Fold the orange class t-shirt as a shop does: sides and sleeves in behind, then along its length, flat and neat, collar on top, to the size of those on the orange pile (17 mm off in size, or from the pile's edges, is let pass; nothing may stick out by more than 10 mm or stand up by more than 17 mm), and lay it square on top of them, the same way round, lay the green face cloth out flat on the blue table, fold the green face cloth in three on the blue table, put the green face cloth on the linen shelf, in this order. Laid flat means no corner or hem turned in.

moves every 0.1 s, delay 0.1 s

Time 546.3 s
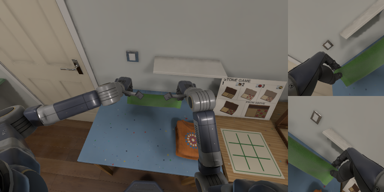C550 R542623358501596527505473596004t517527624i524546624m507547626r490543556l478542551e560634263 L477624364504596527485527405003t519469625i527451625m507451626r490457556l478458551e400589297

B499442500
B499447500
B499454500
B498461500
B499470500
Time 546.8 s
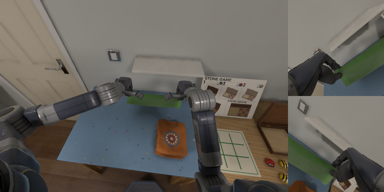C550 R542624358501596527505473596004t517527624i524546624m507547626r490543556l478542551e557634263 L476624364504596527485527405003t519469625i527451625m507451626r490457556l478458551e397589297

B499480500
B500490500
hold
hold
hold
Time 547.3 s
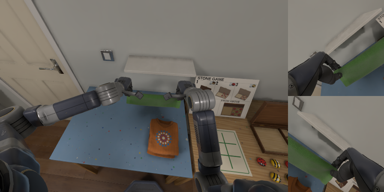C550 R541623358501596527505473596004t517527624i524546624m507547626r490543556l478542551e555634263 L476624364504596527485527405003t519469625i527451625m507451626r490457556l478458551e395589297

hold
hold
hold
hold
hold
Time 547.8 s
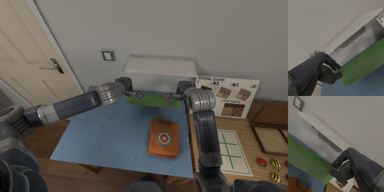C550 R542623358501596527505473596004t517527624i524546624m507547626r490543556l478542551e556634263 L477624364504596527485527405003t519469625i527451625m507451626r490457556l478458551e396589297

hold
hold
R501491501502500500500 L501491500502500500500
R502483503504500500500 L502482503504500499500
R503475506506500499500 L503475506506500499500
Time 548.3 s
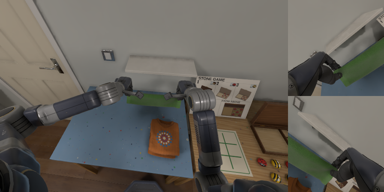C550 R542621359501596529505471596004t517527624i524546624m507547626r490543556l478542551e557633265 L477621364504596529486529405003t519469625i527451625m507451626r490457556l478458551e397588298

R504471509507500499500 L503471509507500499500e501490506
R505471512508500500500m498489493 L503470512508501499500e502488507
R505473514508500500500 L504472514508501498500e503492506
R505475516508500499500 L504475516508500498500e505493507
R506476518508500499500 L505476518508500499500
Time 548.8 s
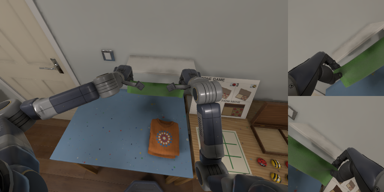C550 R544606366502591542505458591004t517528624i524546624m507547626r490543556l478542551e558630274 L479606372507591541486542410003t519469625i528450625m507451626r490457556l478458551e398583301

R506477520508499500500 L506477521508500499500
R507478523508499500500 L506478523508500499500
R507480525508500499500 L506480525509500499500e509495509
R507483526508500499500 L506484526508500498500e511496509
R506488527508500500500 L506489527507500498500e511500508
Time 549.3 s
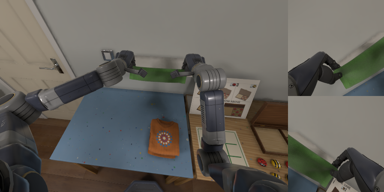C550 R547594380503584554503446584004t517528624i524547624m507547626r490543556l478542551e560625283 L482594385508584554487555417003t519469625i528450625m507451627r490457556l478458551e402580306

R506492527508500500500 L506492527507500499500e512502508
R506495528507500500500 L506495528507500499500e513502508
R507496529507500500500 L506496529507500499500e515503508
R506497529507500500500 L506498530507500499500e516504508
R506498530506500499500 L506498530506500499500e517502509
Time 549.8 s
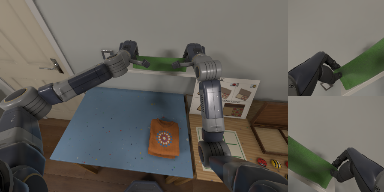C550 R551591397503576564503436576004t517528624i524547625m507547626r490543556l478542551e562622288 L485591402510577564488564424003t519468625i528450626m507451627r490457556l478458551e410581310

R506498531505500499500 L505498530505500499500e518502509
R505499531505500500500 L505498531505500499500e520501509
R505501530504500500500 L504501531504500499500e521500509
R505502529503500500500 L504503529503500499500m498514492e522500509
R504504527 L504504527503500499500e522500508
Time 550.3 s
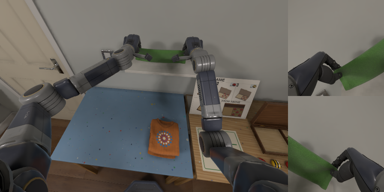C550 R553591415503571570503430571004t517528624i524547625m507547626r490543556l478542551e562615296 L488591420511571569489570429003t519468625i528450626m507451627r490457556l478458551e420580315

R503505525502500500500 L503504525
R502504520 L502504520
R501503513 L501503514501500500500
R501501505 L500501506
R500499500
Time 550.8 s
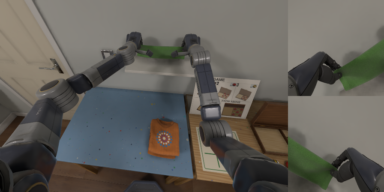C550 R555594426503570571503429570004t517528624i524547625m507548626r490543556l478542551e562610300 L489594432511570571489571431002t519468625i527450625m505451627r490457556l478458551e428580318

hold
R499499498501500500500
R500499498
hold
hold
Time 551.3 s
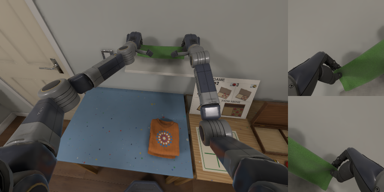C550 R555594426503570572503428569004t517528624i524547625m507548626r490543556l478542551e562610300 L489594432511570571489572431002t519468625i527450625m505451627r490457556l478458551e428580318

hold
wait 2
R500501500502500500500 L499500501502500500500
R501504503503501499500 L500502503504500499500
R502507505505501499500 L501504505506499499500
R502508505506500500500 L501506505506499499500
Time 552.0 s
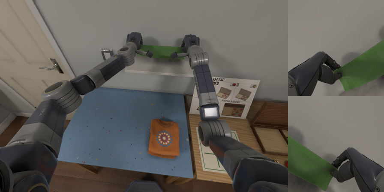C550 R555595428504566575503425566004t517528624i524547625m507548626r490543556l478542551e561610300 L489595434511566574490575435002t519468625i527450626m505451627r490457556l478458551e431583318

R501509504506500500500 L500508504506500499500
R501509502505500499500 L500508502506500499500
R501511500505500500500 L499509500505500499500
R500511500505500500500 L499510499505500499500
R499511499504500499500 L499510498
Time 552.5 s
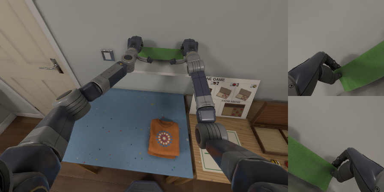C550 R556601430504559581503419559004t517529624i524547625m507548626r490543556l478542551e557613298 L490600437512558580492581442002t519468625i528450626m505451627r490457556l478458551e436591315

R500508497 L499509497502500500500
R500506493500500500500 L499505493500500500500
R499504490498500500500 L498504489499500501500
R499504488497500500500 L498503487498500501500
R499503488497500501500 L498503487497500500500
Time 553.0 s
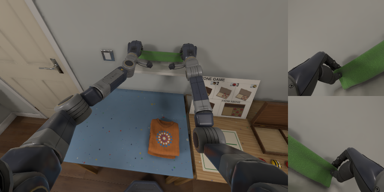C550 R555605427504560580503420559004t517529624i524547625m507548626r490543556l478542551e557616295 L489605433512559580491581441002t519468625i527450626m505451627r490457556l478458551e434594313

R499504489497500500500 L498504487497500500500
R499504490497500500500 L498504488497500501500
R499504490496500500500 L499504489496500501500
R499505490496500500500 L498504490496500501500
R499504490496500500500 L499505490496500501500
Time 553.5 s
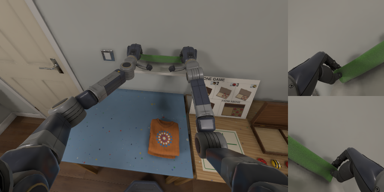C550 R555608422504565576503424565004t517528624i524547625m507548626r490543556l478542551e558619292 L489608428511565575491576436002t519468625i527450625m505451627r490457556l478458551e429596312

R499505490496500500500 L499505490496500501500
R499505490496500501500 L499506490496500501500
R499506491495500501500 L499507491496501500500
R499506492495500500500 L499507492495500500500
R499505493496500500500 L499507493495500501500
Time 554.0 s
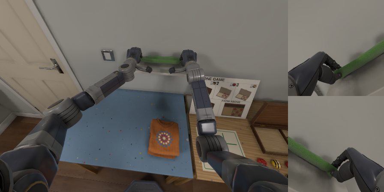C550 R554612418504571570504430571004t517528624i524547625m507547626r490543556l478542551e559620290 L488612423511571570490570430002t519469625i527451625m505451627r490457556l478458551e426596311

R500505495497500500500e505498501 L499505495496500501500
R500504496497500500500 L499503496
L500501497499500500500
hold
hold
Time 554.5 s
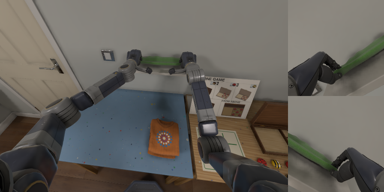C550 R554614416504574567504433574004t517528624i524547625m507547626r490543556l478542551e561621289 L488614422510574567489567427002t519469625i527451625m505452626r490457556l478458551e425595311

hold
hold
hold
L499499498
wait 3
R500500496 L499500497
R500500494 L499500495
R500500493 L499500494
R499500493 L499500494e497497501
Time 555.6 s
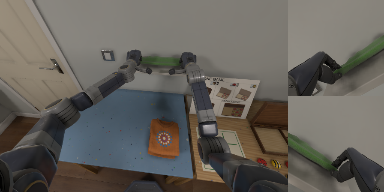C550 R554614415504574567504433574004t517528624i524547625m507547626r490543556l478542551e561622288 L488614421510574567489568427002t519469625i527451625m505452626r490457556l478458551e424596310

R499500493 L499500494e497497501
R500500494 L499499495e499500500
hold
R500499498
hold
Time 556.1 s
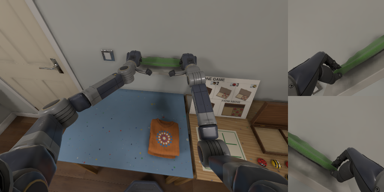C550 R554614413504574567504433574004t517528624i524547625m507547626r490543556l478542551e561623286 L488614419510574567489568427002t519469625i527451625m505452626r490457556l478458551e423595310

hold
Rt501525492 Lt499473490m499512492
Rt500519495i498496498m499496496r500499502l500499501 Lt498480493i495507497m500505495r500500502l500501501
Rt499508498i500509501m500509499r500499504l500499503 Lt497494498i497495500m501492499r500501503l501502505
Rt498500500i500518501m500515499r500497507l501497506 Lt496503499i498485501m499483500r500502508
Rt498498500i501517501m499518500r500498508l501498507 Lt497505499i498487499m500483499r500501505
Rt498495500i499516498m499516500 Lt498506500i498485497m500486499
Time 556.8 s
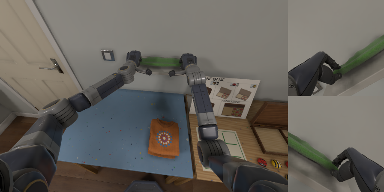C550 R554614413504574567504433574013t516530624i524559626m507558624r490540561l478539555e561623287 L488614419510574567489567427013t516469624i525442627m506440626r490459561l479460555e423595310

Rt499497500i499507499m500508500 Lt499503500i498490497m500494499r500500502l500500502
Rt500499500i499501499m500501500 L500499498i499495500m500499500
Rm500498501l500500501 Li500501501m500502500
Lt500493499i500499501m500501500r500500502l500501502
Lt501486497i500502500m500503499r500500499l501501500
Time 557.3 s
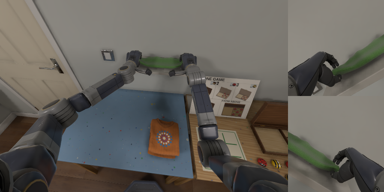C550 R554614413504574567504433574026t515527624i523567625m506568625r490540566l479539559e561623286 L488614419510574567489567427026t515474624i523432625m506432625r490459564l478460558e423595310

Lt502480495i500505499m500506498r500500497l500500498
Lt501486496l501499497
Lt500494498i500503499m500503499r500500497
Lt500500501i500501500r499500497l501499498
Lt499502501i500499500m500500501l500500498
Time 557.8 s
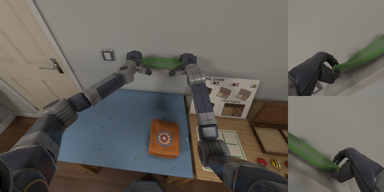C550 R554614413504574567504433574026t515527624i523567625m506567626r490540566l478539560e561623286 L488614419510574567489567427009t516459621i523434625m506436623r491459561l479460556e423595310

Lt499503501m500499501r500500497l500500498
Lt499503501r500499498l500500499
Lt500503501r500499500
R500499498 Lr500500502l500500502
Lt500502501i500499501m500499501r500500503
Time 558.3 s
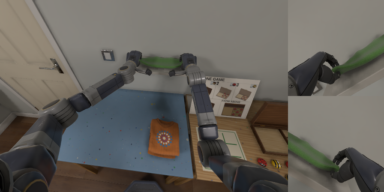C550 R554614413504574567504433574026t515527624i523567625m506567626r490540566l478539560e561623286 L488614419510574567489567427014t516464623i523433625m506435624r490459559l478460554e423595310

Lr500500503l501501503
Lt500502500r500500503
Ll501501502
Li500501500
R502499498 L497499499r500500501l500500501
R506499498 L493499499
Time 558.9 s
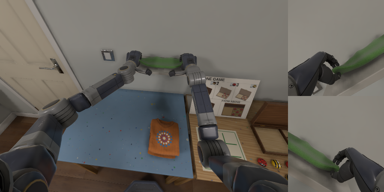C550 R554614413504574567504433574026t515527624i523567625m506567626r490540566l478539560e561623286 L488614419510574567489567427018t515466624i523432626m507434625r490459563l479461557e422595310

R512499497 L488500500r500500501l500500501
R517499496 L483500500
R519498496 L480499500
R518498496 L481497500
R516494494498500500500 L483493498498500501500t500507501m500499500r500500502l500500501
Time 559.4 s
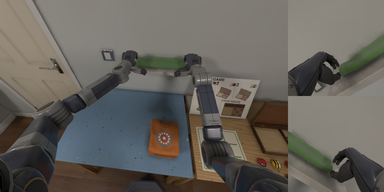C550 R562614412504574567504433574026t515527624i523567625m506567626r490540566l478539560e565623285 L479614420510574567489567427017t515466624i524433626m507434625r490459564l479461558e417596308

R512488490495499500500 L486488493495501501500
R508484487493499501500 L489485489493501501500
R503485485493500501500 L493485486493500502500e485472504
R501485484494500500500 L496485485493500502500
R500485484494500500500 L497485485493500501500
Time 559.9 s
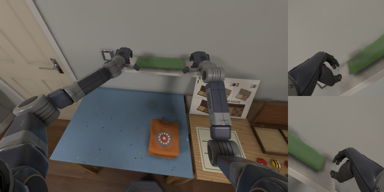C550 R567608406503580559504441580026t515527624i523567625m506567626r490540566l478539560e570621286 L474608415509580559487560421025t515473625i523433626m507433625r490459566l479461559e408584308

R500486485494500501500 L497485484494500501500
R500486484494500501500 L497486484494500501500
R499486483494500500500 L497487483494500501500
R499487483494500500500 L498488483495500501500
R499489482494500500500 L498489483495500501500
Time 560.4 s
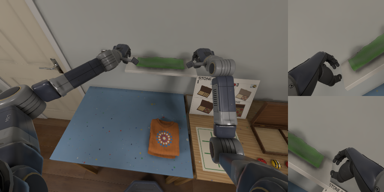C550 R567601397502587550504450586026t515527624i523567625m506567626r490540566l478539560e571618288 L472601406507587549486550414025t515473625i523433626m507433625r490459566l479461559e403575307

R498491482495500500500 L498490482495500501500e494484499
R497492482495500500500 L498491482495500501500e495486499
R497492482495500501500 L499492481495500501500e495490498
R497492481495500501500 L499493481495500500500e496492498
R498493481496500500500 L498493481495500500500e495492497
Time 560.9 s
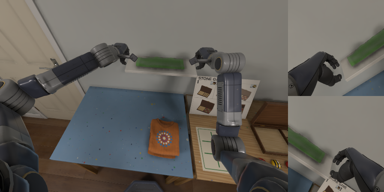C550 R566597387502591541505459591026t515527624i523567625m506567626r490540566l478539560e572617290 L471597397506591541486541410025t515473625i523433626m507433625r490459566l479461559e399569306

R498494481496500500500 L499494480496500501500e495493497
R497496481496500500500 L499495481496500501500e495493497
R497496484497500500500 L499496484497500501500
R498497488497500500500 L500497487498500500500
R499498492 L500499491498500500500
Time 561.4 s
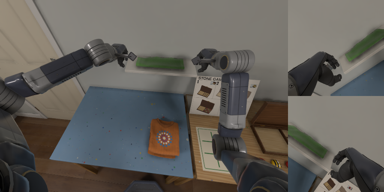C550 R564594378502594535504465593026t515527624i523567625m506567626r490540566l478539560e573617290 L471594387505594535485535408025t515473625i523433626m507433625r490459566l479461559e396566304

L500499496
hold
hold
hold
R500500495t500495500i500505500m500505499 L499499496t500504500i500497500m500497500
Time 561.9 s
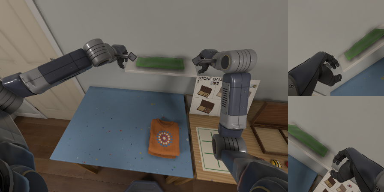C550 R564594377502594534505466594026t515527624i523567625m506567626r490540566l478539560e573617290 L471594386505594533485534407025t515473625i523433626m507433625r490459566l479461559e396566304

R499500491t500487500i500513500m500513499 L499500492t500512500i500489500m500488500
R499500488t500479500i500521500m500521500 L498500488t500520500i500481500m500480500
R498500486t500474500i500525500m500525500 L498500486t500525500i500475500m500475500
R498500485t500473499i500525500m500526500 L498500485t500526499i500474499m500474499
R499501485t500481498i500518499m500519500 L497501485t500521498m500479499
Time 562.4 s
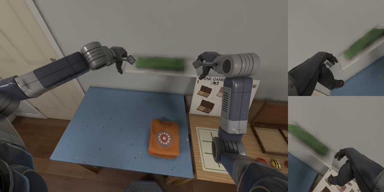C550 R563594371502594534505466594083t515498625i524597626m506596625r490540566l478539560e572619287 L470595380505594534485534407079t515500625i524405626m507406626r490459566l479461559e394567301

R499501486 L497501486
R498500486 L498501486i500495499e495499495
R499501485 L498500485e495498495
R499501485 L497500485e494500494
R499500485 L497500486e494501494
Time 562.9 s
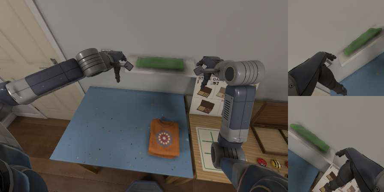C550 R563595364502594534505466594096t515488623i523604625m506606625r490540566l478539560e572622283 L468595373505594534485534407096t515512623i524394624m507394625r490459566l479461559e390567298

R498500485 L498501486e494503494
R498500486 L498501485e496502495
R499501486 L498501485500500500500e496501495
R499501485 L498501486e495502494
R499500485 L497500486e495500494
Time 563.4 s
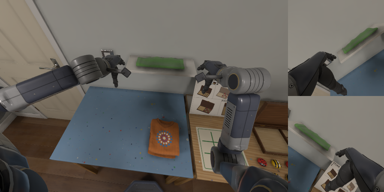C550 R562596356502594534505466594096t515488623i523604625m506606625r490540566l478539560e571625280 L467596366505594534485534407096t515512623i524394624m507394625r490459566l479461559e387568294

R499501485 L498500485
R499501486 L498501485
R499500486 L497500486
R499501485 L498501486
R499501486 L498501486
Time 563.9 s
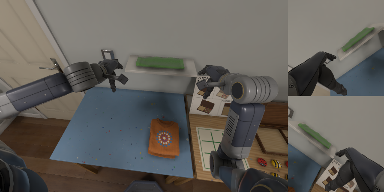C550 R561596349502594534505466594096t515488623i523604625m506606625r490540566l478539560e570627276 L466596358505594534485534407096t515512623i524394624m507393625r490459566l479461559e385569291

R499500488 L498501487
R499500490 L498500490
R499500492 L499500493
L500500496
hold
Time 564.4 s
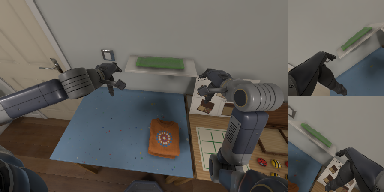C550 R561596345502594534505466594096t515488623i523604625m506606625r490540566l478539560e569628274 L465597354505594534485534407096t515512623i524394624m507393625r490459566l479461559e383570289

hold
hold
hold
hold
hold
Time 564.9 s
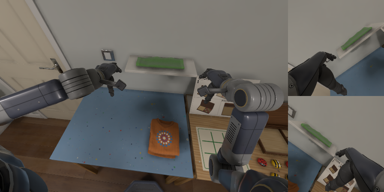C550 R561596345502594534505466594096t515488623i523604625m506606625r490540566l478539560e569628274 L465597354505594534485534407096t515512623i524394624m507393625r490459566l479461559e383570289

hold
hold
hold
hold
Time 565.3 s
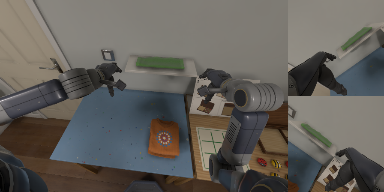C550 R561596345502594534505466594096t515488623i523604625m506606625r490540566l478539560e569628274 L465597354505594534485534407096t515512623i524394624m507393625r490459566l479461559e383570289

hold
L500499498
hold
hold
hold
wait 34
done
